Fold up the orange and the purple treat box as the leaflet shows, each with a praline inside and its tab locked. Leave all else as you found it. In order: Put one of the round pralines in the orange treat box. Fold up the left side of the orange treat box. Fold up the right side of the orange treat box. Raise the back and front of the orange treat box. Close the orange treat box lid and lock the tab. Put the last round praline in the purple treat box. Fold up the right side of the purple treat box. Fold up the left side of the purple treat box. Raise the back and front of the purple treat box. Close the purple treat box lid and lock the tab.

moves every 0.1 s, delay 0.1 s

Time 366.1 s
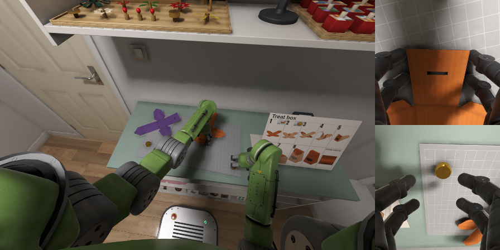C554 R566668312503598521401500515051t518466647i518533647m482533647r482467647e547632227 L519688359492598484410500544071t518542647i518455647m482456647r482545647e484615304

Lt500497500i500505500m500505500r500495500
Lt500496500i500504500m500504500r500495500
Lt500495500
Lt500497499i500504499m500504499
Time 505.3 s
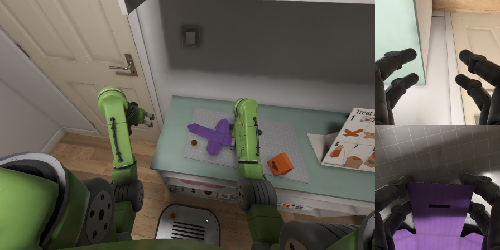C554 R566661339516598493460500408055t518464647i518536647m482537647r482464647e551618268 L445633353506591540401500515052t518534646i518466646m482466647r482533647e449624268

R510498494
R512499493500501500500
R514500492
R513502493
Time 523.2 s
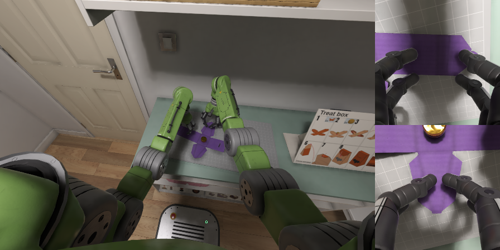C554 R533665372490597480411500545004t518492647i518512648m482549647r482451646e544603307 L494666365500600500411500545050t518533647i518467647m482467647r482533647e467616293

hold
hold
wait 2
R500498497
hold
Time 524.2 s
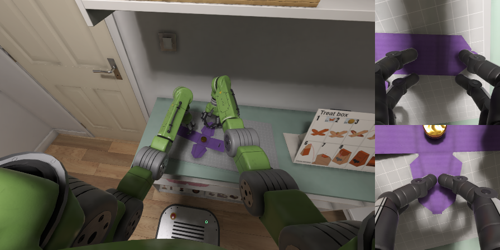C554 R533665371490597480411500545000t518492647i518509647m482549647r482451646e544604307 L494667366500600500411500545050t518533647i518467647m482467647r482533647e467616293

R497513494 L499518499
R497510494 L500511500
R498508494 L500505499
R499505496 L500504498
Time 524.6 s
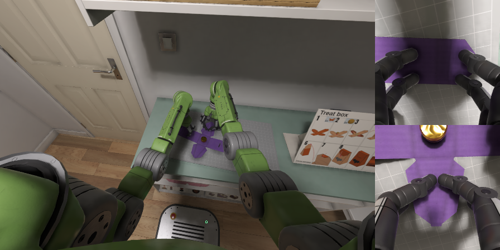C554 R531670369490597479411500545000t518492647i518509647m482549647r482451646e544607305 L494673366500600501411500545050t518533647i518468646m482467647r482533647e467618293

R500502498
R500500499
Lt500499500
Li500499501
Li500498501
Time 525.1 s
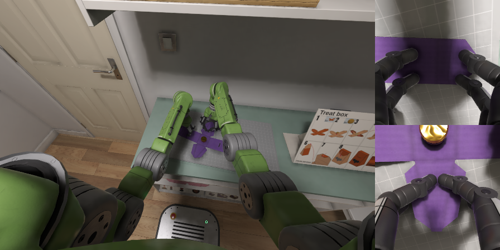C554 R531671369490597480411500545000t518492647i518509647m482549647r482451646e544608305 L494673366501600501411500545049t518533647i518468646m482467647r482533647e467619294

hold
Lm500499500
R500499500
hold
Lt500500499
hold
Li500497501
Rm500489500r500511500
Lt500500501
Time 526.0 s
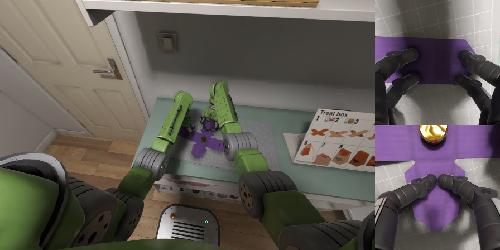C554 R531671369490597480411500545000t518492647i518509647m482549647r482451646e544608305 L494673366501600501411500545049t518533646i518468646m482467647r482533647e467618294

Rm500490500r500510500 Lr500501500
Rm500491500r500509500
Rm500492500r500508500
Rm500492500r500508500
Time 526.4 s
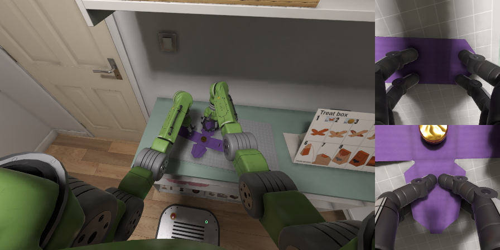C554 R531671369490597480411500545000t518492647i518509647m482536647r482463647e544608305 L494673366501600501411500545049t518533647i518468646m482467646r482533646e467618294

Rm500493500r500508500 Li500496501
R500500499t500499500m500493500r500509499
Rm500492500r500509499
Rt500498500i500499500m500492500r500510499
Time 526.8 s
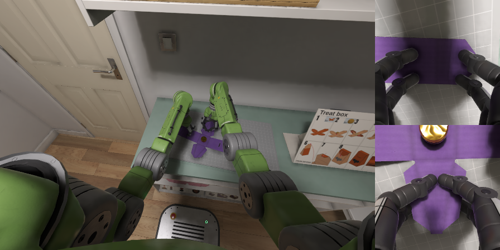C554 R531671369490597480411500545000t518492646i518508647m482530647r482468647e544608305 L494673366500600500411500545049t518533647i518468646m482467646r482533646e467618294

Rm500492499r500509499
Rm500492498r500509498
Lt500500499r500501501
hold
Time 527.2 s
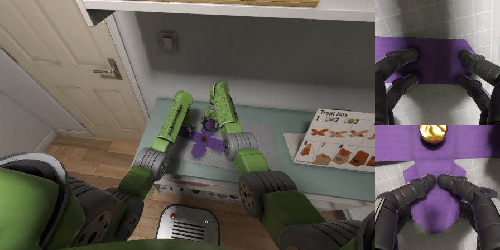C554 R531671369490597480411500545001t518491646i518508646m482524646r482475646e544608305 L494673366501600500411500545049t518533647i518468646m482467646r482533646e467618294

R500500499502499499500t500501500m500504500r500498501
R500499499507499496500t500502500m500506501r500498501 Li500496501
R500498499514500493500t500503500i500501500m500507501 Lt500500501
R500498498517500492500t500503501i500501501m500506501r500499501 Li500495501
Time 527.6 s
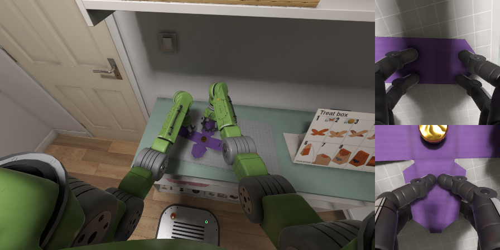C554 R531671370493599486411500545000t519492646i518508646m482527647r482474646e543610303 L494673366500600501411500545050t518533646i518467646m482467647r482533647e467618294

R500498497518500491500m500503501r500500501
R500498498517500491500m500498500r500501501
R499499498517500491500
R499499498518500491500
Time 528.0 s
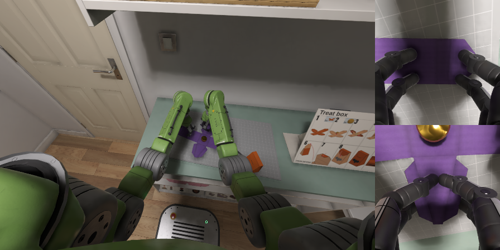C554 R532670370506599512411500545000t519495647i518509647m482532648r482472648e541623290 L494673367501600501411500545051t518533647i518466646m482467647r482533647e467618294

R499499498517500491500 Li500497501
R500500499511500494500 Lr500502500
hold
Li500498501
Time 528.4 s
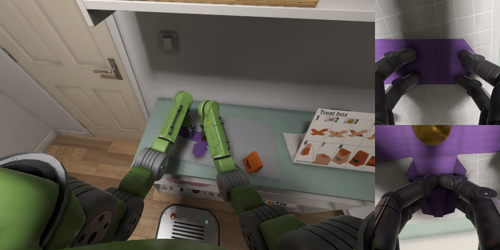C554 R531669370515594530410500545000t519495647i518509647m482530648r482472648e539630279 L494673367501600501411500545051t518533647i518466647m482467647r482533647e468618294

hold
Li500499501
Rt500501500i500496500m500498499r500504499
R501500500t500505498i500494498m500493498r500509497
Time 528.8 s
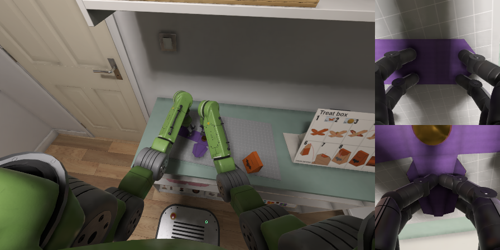C554 R531669370515594530410500545000t519495647i518509647m482530648r482472648e539630279 L494673367501600500411500545051t518533647i518466647m482467647r482533646e467618294

Rt500509496i500488495m500486496r500516495
R501500500499500501500t500513493i500483491m500481494r500521493
R501499501496500502500i500483491m500483495 Lt500500499i500500501
R501498501492501503500t500512494i500483491m500484495 Lr500501501
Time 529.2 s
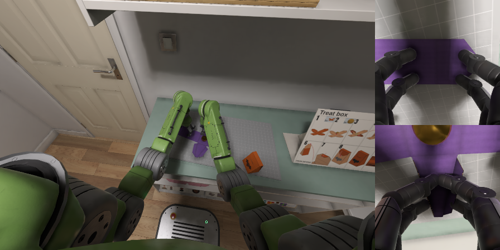C554 R531669370514595528410500544000t519496646i518507646m482525646r482483645e539630279 L494673367501600500411500545051t518533647i518466647m482467647r482533646e468618294

R501498501490501505500
R501498502489500506500i500483492 Li500500501
R501499502488500506500 Lt500500501
R501499502489500505500 Li500501501
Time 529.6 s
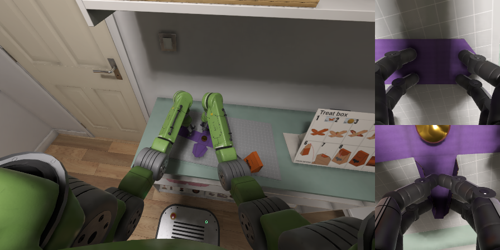C554 R531669370507599513410500545000t519496646i518507646m482521645r482486644e540625286 L494673367501600501411500545051t518533646i518466647m482467647r482533647e467618294

R501499502491500505500
R501500502493501504500
R501501501494501503500
R500501501494500503500
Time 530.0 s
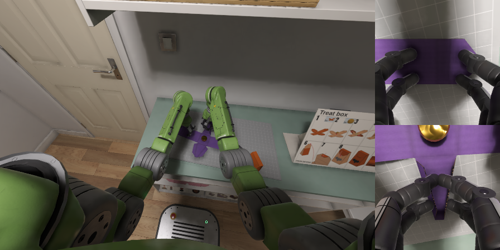C554 R532669370501600500411500545000t519496647i518507646m482519645r482488643e541619294 L494673366501600501411500545050t518533647i518466647m482467647r482534647e467618294

R501501501495500503500t500513494i500482492m500490497 Li500501500
R501501500497500502500 Lr500500499
hold
Rt500514493i500482491
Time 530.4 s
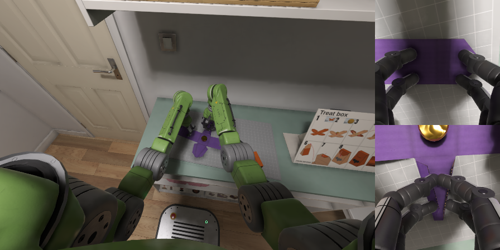C554 R532670371497600494410500544000t519496647i518506647m482517644r482492642e542615298 L494673366501600500411500545051t518533647i518466647m482467647r482534647e467618294

Rt500510496i500489495m500497499r500497502
Rt500509497i500490496m500499500r500495503 Li500502500
hold
R500500499498501501500t500506497i500494497m500502500r500494502
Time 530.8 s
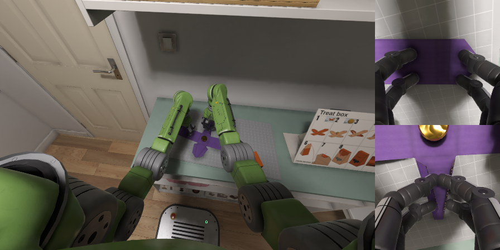C554 R532670371497600494410500544000t519496648i518507647m482518645r482489644e542615298 L494673366501600500411500545051t518533647i518466647m482467647r482533646e467618294

R500500500496501502500i500493497m500501500r500497501
R500500500496500502500m500499500 Lt500500499m500501500
R500500500497500502500m500499500 Li500503500
R500500500498500501500i500493497
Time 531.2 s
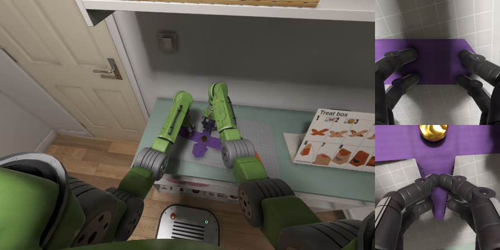C554 R532670371495599489411500545000t519496647i518508647m482520645r482485645e543612300 L494673366501600500411500545051t518533646i518466646m482467646r482534646e467618294

Rt500505498 Li500503501r500499501
R500499499 Lt500500501
Rt500504498
Ri500494497
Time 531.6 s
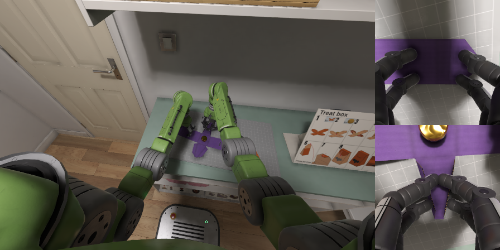C554 R532670371494599488411500545000t519496647i518508647m482520646r482485645e543611302 L494673366501600500411501545051t518533646i518466647m482468646r482533647e467618294

Lm500499500
Rt500494499i500503499m500494501r500507501
Ri500502500
Rm500494501
Rt500499500r500507500 Lr500499500
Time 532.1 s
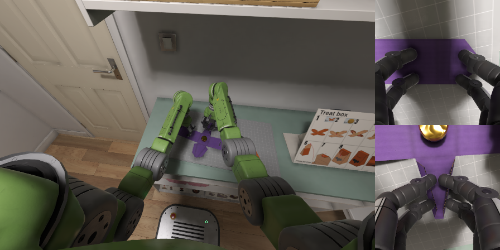C554 R532670371494599488411500545002t519491646i518509647m482518647r482489647e543611302 L494673366501600500411501545050t518533647i518466647m482467646r482533647e467618294

Rt499501501i500499500r500507500
Ri500498500r500507500
Ri500498500r500507499 Li500504500
Ri500499500r500506498
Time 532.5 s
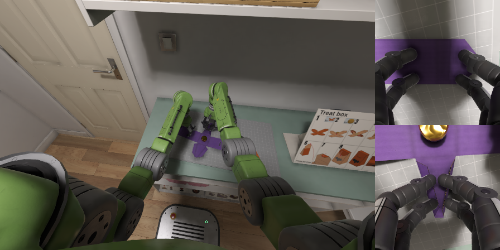C554 R532670371494599488411500545000t518492647i518508647m482516648r482493648e543611302 L494673366501600500411501545050t518533647i518466647m482467646r482533647e467618294

hold
hold
Lr500498500
R500499499499500501500m500499500r500497500
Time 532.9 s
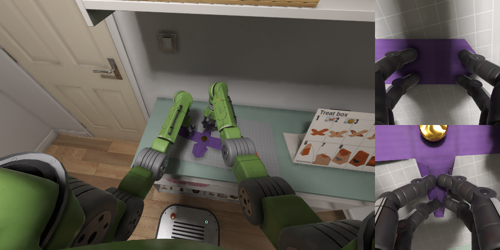C554 R532670371494599488411500545000t518492647i518507647m482516648r482497646e543611302 L494673366501600500411501545050t518533647i518467647m482467646r482533647e467618294

R500498500497500502500m500501500r500499500
R500498500495500502500t500499500i500501500
R501498500493500503500t500498500i500502500m500502500r500499500
R501495500t500497500i500503500m500502500r500498500
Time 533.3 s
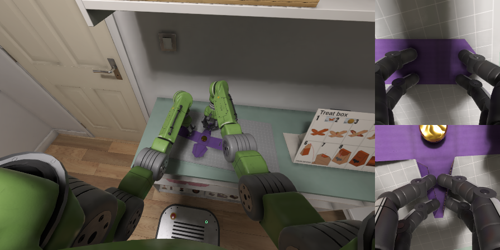C554 R532670371492598482411501545000t518491647i518508647m482518648r482495646e543608304 L494673366501600500411500545050t518533647i518467647m482467646r482533647e467618294

R500492500503500499500t500496500i500504500m500503500r500497500
R501490501509500496500t500492500i500509500m500507499r500486500
R503489504512500494500t500488500i500514500m500511499r500481500
R505490508512500494500t500484500i500517500m500514499r500479500
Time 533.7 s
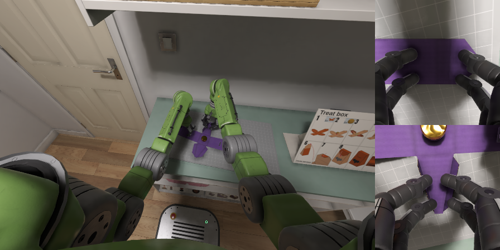C554 R533666372494599488411500545013t518485647i518514647m482523648r482488646e543609303 L494673366501600500411500545050t518533647i518467647m482467646r482533647e467618294

R505494511511500494500t500483500i500519500m500516499r500481500 Lt500500499
R505497512510500495500t500482500i500519500m500517500r500482500
R506499512509500495500t500485500i500516500m500515500r500484500
R505500509507500496500m500508500
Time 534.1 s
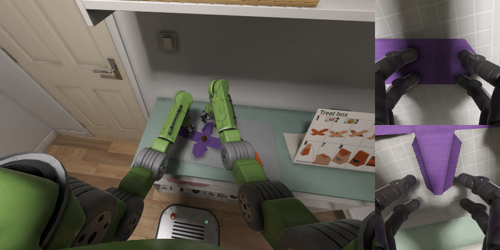C554 R535664377502600504411500545056t518463647i518535647m482541647r482465647e542613299 L494673366501600500411500545050t518533646i518467647m482467646r482533647e467618294

R502502504504500498500m500502500 Li500504499
R501505500m500498500
R500507499m500497500
R500510499 Li500502500
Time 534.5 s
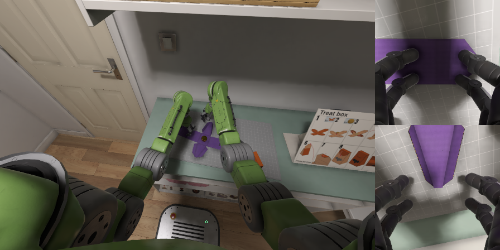C554 R536666379505599509411500545069t518457647i518543647m482545647r482457647e542615298 L494673366501600501411500545047t518533646i518470646m482466646r482532646e467618294

R500512499 Lt500500501i500499501
R500513499 Li500497501m500501501
R500512499 Lr500500501
R500507499 Li500496501
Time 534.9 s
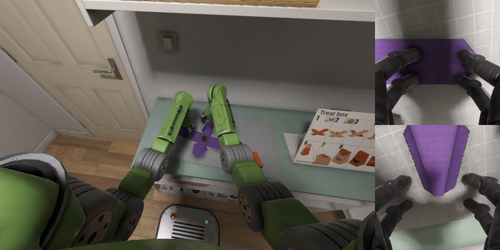C554 R536671379505599509411500545069t518457647i518543647m482544647r482457647e542617297 L494673366501600501411500545047t518533647i518470646m482466646r482532646e467619293

R500503499 Li500496501
Li500496501m500501500
Li500496501
Li500495501
Rt500505500i500495500m500496500r500505500 Lr500501501
Li500494501
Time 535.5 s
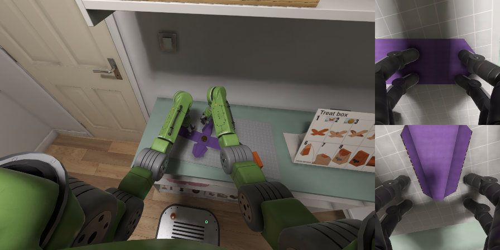C554 R536672379505599509411500545069t518457647i518543647m482544647r482457647e542617297 L494673366501600501411500545048t518533647i518469646m482466647r482532647e467619294

Ri500495500m500495500r500505500 Lm500502500
Rt500505500i500495500m500495500r500505500 Lr500502500
Rt500505500i500495500m500495500r500505500 Li500494501
Rt500505500i500495500m500495500r500505500
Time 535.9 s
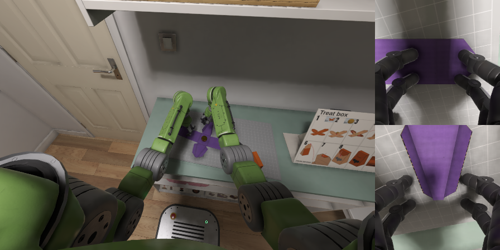C554 R536672379505599509411500545059t518462647i518537647m482539647r482462647e542617297 L494673366500600501411500545049t518533647i518468646m482467647r482532647e467619294

Rt500506500i500495500m500495500r500505500 Lr500502500
Rt500506500i500495500m500494500r500505500
Rt500506500i500495500m500494500r500505500 Li500494501
Rt500506500i500495500m500494500r500505500 Lr500502501
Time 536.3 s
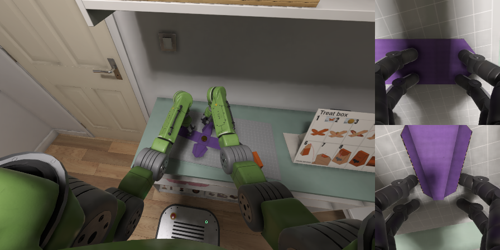C554 R536672379505599509411500545046t518470647i518532647m482533647r482468647e542617297 L494673366501600501411500545049t518533647i518468646m482467647r482532647e467618294

R499498498t500506500i500494500m500494500r500505500 Li500494501
R500494498499500501500t500506500i500494500m500494500r500505500 Li500494501
R499489498498500501500t500506500i500494500m500494500r500505500 Lt500500499
R498483495498500501500t500507500i500499500m500494500r500505500 Lr500503500
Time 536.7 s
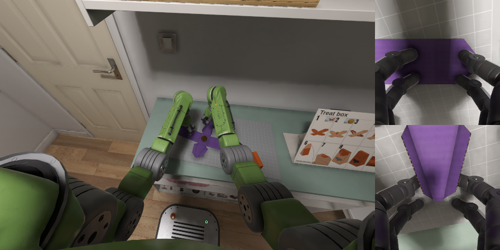C554 R536671379504600509411500545033t518477647i518526647m482526647r482474647e542617297 L494673366501600501411500545050t518533647i518467646m482467647r482533647e467618294

R495479490497500501500t500502499m500494499r500505500
R493477485496500502500m500494499r500505500
R490478481496500502500m500494499r500505500 Lt500500501
R488482477495500502500m500495500r500505500
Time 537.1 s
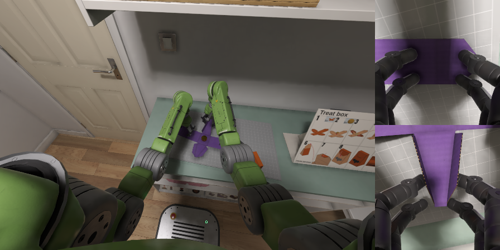C554 R534663375502600505411500545029t518480647i518525647m482519647r482479647e542615297 L494673366501600501411500545050t518533646i518467646m482468647r482533646e467618294

R487488475m500496500r500505500
R487493473m500496500r500505500 Lm500500499
R488498474498500500500m500496500r500505500
R488502476m500496500r500505500
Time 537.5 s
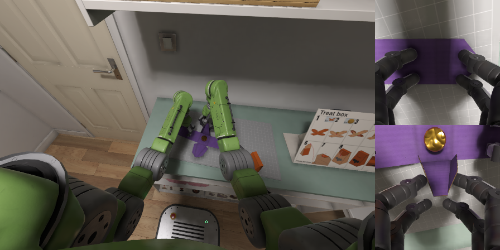C554 R529657365500600501411500545029t518480646i518525647m482514646r482485647e541617291 L494673366501600501411500545050t518533647i518467646m482468647r482534646e467618294

R490505480m500496500r500505500 Lm500499501r500501501
R493506486m500495500r500505500 Lm500499501
R496504491r500505500 Lt500501500
R498502495m500495500r500505500
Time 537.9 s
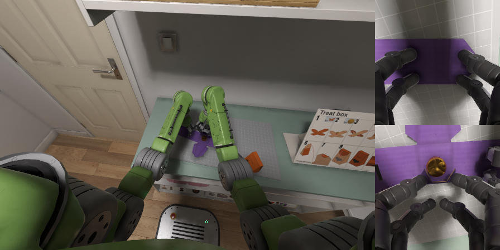C554 R525659357500600500411500545029t518480646i518525647m482509646r482491647e539620285 L494673367500600501411500545050t518533647i518466646m482467647r482534647e467618294

Rt500502500i500495499m500497499r500503499 Li500496501
Rt500506498i500489497m500492496r500508496 Lr500501500
Rt500510497i500485495m500488493r500513493
Rt500507498i500491497m500492496r500509496
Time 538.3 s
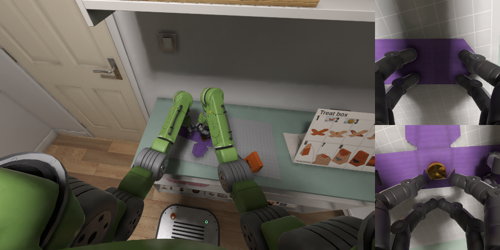C554 R524660356500600500411501545025t518481646i518522646m482506646r482493647e539621284 L494673366500600501411500545051t518534647i518466646m482467647r482534647e467618294

Lt500499500
R500499499t501502500i500497500m500495499r500505498 Lr500500501
R500500498
R498501496t500503499i500496499r500506498
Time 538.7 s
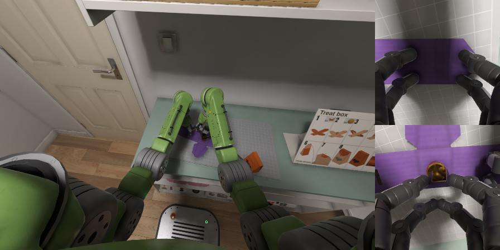C554 R524660356500600500411501545020t518483646i518520646m482506646r482494646e539621284 L494673366501600501411500545051t518533647i518466646m482467647r482534646e467618294

R497503494t500504499i500495499
R498503495m500494498 Li500497501
R499503496m500494497r500507497
R499502497t500504499i500495499m500493497r500508497
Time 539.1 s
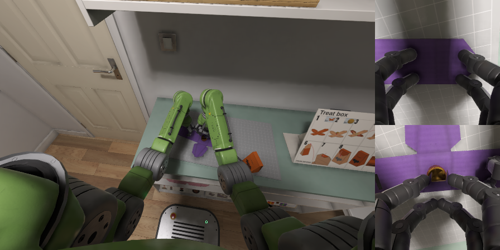C554 R524661354500600500411500545020t518484646i518519646m482506647r482494647e539622283 L494673366500600501411500545051t518533647i518466647m482467647r482533647e467618294

R499501498
Rr500507497 Li500497501
Rr500508497 Lr500499500
hold
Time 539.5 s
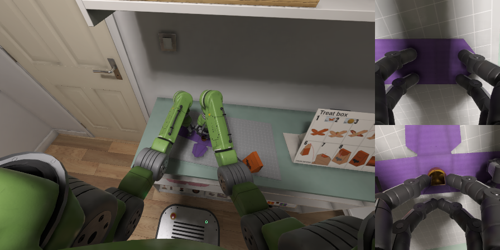C554 R523661354500600500411501545017t518485646i518518646m482506646r482494647e539622282 L494673367500600501411500545050t518533647i518466647m482467647r482533647e467618294

R500500499t500504499
R501499501t500502499i500498499m500495498r500505498 Li500498502
R503495505t500501500i500499500m500499500r500501500
R505492509t500499500i500501500m500501500r500499500 Li500498501
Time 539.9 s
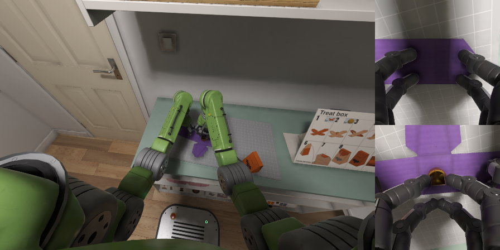C554 R523661354500600499411501545017t518485646i518518646m482506647r482494647e539622282 L494673367501600501411500545050t518533647i518466647m482467647r482533647e467618294

R505494508t500498500i500502500m500501500r500498500
R503494505t500497500i500503500m500502499r500498499
R500488501t500497500i500503500m500503500r500497500e500489501 Lr500499500e500503499
R498480495501500500500t500493500i500507500m500510500r500491500
